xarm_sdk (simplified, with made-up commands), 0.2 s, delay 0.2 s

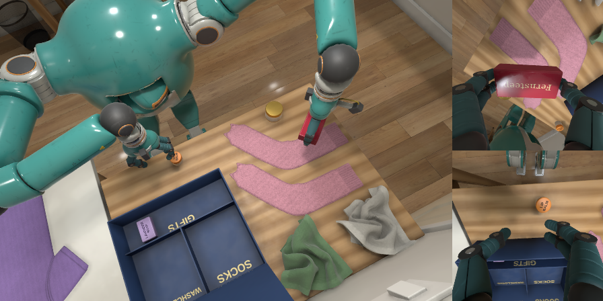R 332 -19 131, 0 0 -100, -10 100 0, 55, tips 0 -37 145, 12 36 147, -12 36 147. L 421 421 182, 1 0 -100, 71 -71 0, 94, tips 0 56 146, 12 -55 147, -12 -55 147. Base. Camera 689 143 852, -39 5 -92, 34 94 -9
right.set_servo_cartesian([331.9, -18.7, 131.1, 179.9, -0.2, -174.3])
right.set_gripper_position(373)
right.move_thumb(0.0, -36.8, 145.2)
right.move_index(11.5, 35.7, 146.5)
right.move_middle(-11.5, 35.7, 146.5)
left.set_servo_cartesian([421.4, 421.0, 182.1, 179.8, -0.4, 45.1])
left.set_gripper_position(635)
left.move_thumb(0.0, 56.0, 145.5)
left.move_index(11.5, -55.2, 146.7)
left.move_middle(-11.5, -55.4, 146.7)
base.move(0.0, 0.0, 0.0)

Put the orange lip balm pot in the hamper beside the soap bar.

right.set_servo_cartesian([300.8, 18.2, 82.1, 179.8, -0.3, -174.3])
right.set_gripper_position(377)
right.move_thumb(0.0, -37.0, 145.2)
right.move_index(11.5, 35.7, 146.6)
right.move_middle(-11.5, 35.5, 146.6)
left.set_servo_cartesian([421.5, 420.9, 182.3, 179.7, -0.3, 45.1])
left.set_gripper_position(535)
left.move_thumb(0.0, 42.7, 145.9)
left.move_index(11.5, -44.8, 147.1)
left.move_middle(-11.5, -45.0, 147.2)
base.move(-0.1, 0.0, 0.0)
